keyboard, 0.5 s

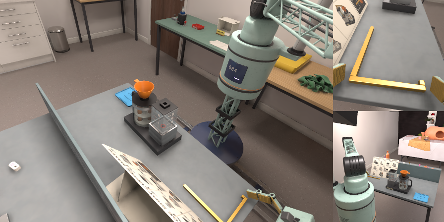R 324 744 270, -52 64 56, 73 0 68, 176. Camera 767, 5 68 74, 100 -7 0

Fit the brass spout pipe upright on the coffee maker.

> a4 f6 w5
